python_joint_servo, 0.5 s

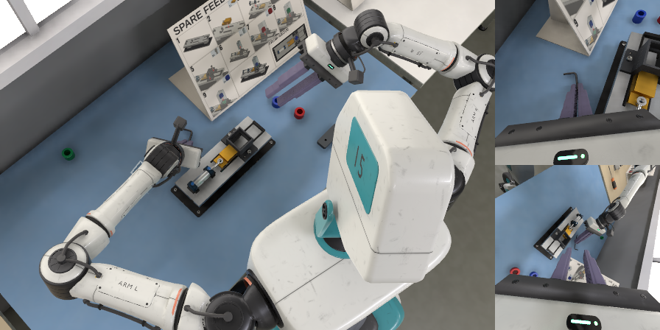R joints 79 64 -57 119 -68 69 -90, 424 -116 248, 19 69 -69, 50 54 68, 30. L joints 86 45 -103 109 -113 45 28, 522 87 19, 39 -40 -83, -71 -70 0, 5. Torso joints 304. Base. Camera 0 277 1197, 30 -24 -92, -53 -85 4
right.servo_j([1.385, 1.112, -1.002, 2.078, -1.183, 1.200, -1.564])
right.gripper.move(0.030)
left.servo_j([1.504, 0.780, -1.798, 1.901, -1.979, 0.785, 0.491])
left.gripper.move(0.005)
torso.move(0.304)
base.move(0.000, 0.000, 0.000)

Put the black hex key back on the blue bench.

left.servo_j([1.503, 0.780, -1.805, 1.899, -1.985, 0.777, 0.494])
left.gripper.move(0.045)
